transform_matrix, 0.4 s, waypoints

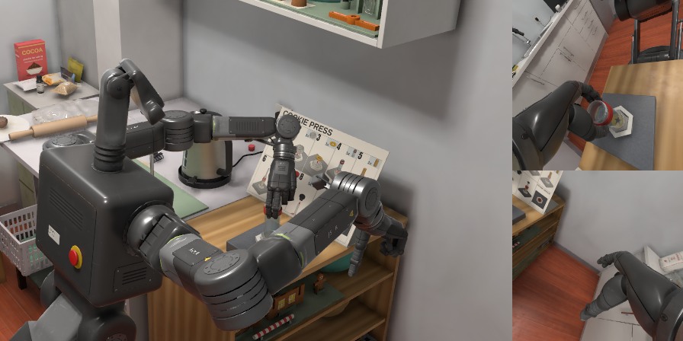R 370 -468 330, 0 0 -100, 100 0 0, 96, tips 15 -12 123, 23 106 124, 6 106 125, -10 40 66, -21 39 60. L 548 11 149, -1 0 -100, 73 69 -1, 47, tips 14 -14 124, 24 -77 125, 7 -75 125, -10 -43 56, -22 -42 51. Base. Camera -555 -1137 1114, 59 66 -47, 76 -65 4
right matrix: -0.001 1.000 -0.002 0.370 1.000 0.001 0.002 -0.468 0.002 -0.002 -1.000 0.330; gripper: 0.096; thumb: 0.015 -0.012 0.123; index: 0.023 0.106 0.124; middle: 0.006 0.106 0.125; ring: -0.010 0.040 0.066; little: -0.021 0.039 0.060
left matrix: -0.687 0.726 -0.014 0.548 0.727 0.687 0.000 0.011 0.009 -0.011 -1.000 0.149; gripper: 0.047; thumb: 0.014 -0.014 0.124; index: 0.024 -0.077 0.125; middle: 0.007 -0.075 0.125; ring: -0.010 -0.043 0.056; little: -0.022 -0.042 0.051
base: 0.000 0.000 0.000

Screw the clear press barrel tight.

right matrix: -0.001 1.000 -0.002 0.370 1.000 0.001 0.003 -0.468 0.003 -0.002 -1.000 0.330; middle: 0.005 0.106 0.125
left matrix: -0.817 0.577 -0.017 0.548 0.577 0.817 -0.005 0.012 0.011 -0.014 -1.000 0.148; gripper: 0.060; thumb: 0.015 -0.007 0.124; index: 0.024 -0.083 0.125; middle: 0.007 -0.084 0.125; ring: -0.010 -0.041 0.060; little: -0.021 -0.040 0.054
